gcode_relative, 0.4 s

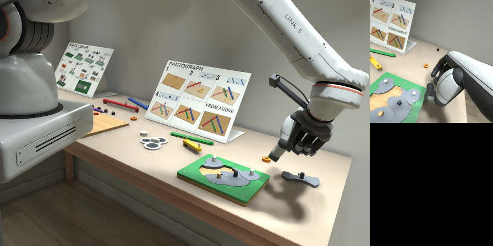R 286 -595 79, 18 34 -92, 92 -39 4, 12, tips 24 43 155, 25 90 157, 9 62 105, -14 57 94, -30 55 84. Base. Camera -452 -453 369, 94 15 -30, 19 -98 9

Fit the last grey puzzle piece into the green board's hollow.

G91 G1 X13.1 Y-32.3 Z-2.1 A-0.1 B-0.7 C-16.7 S12.0
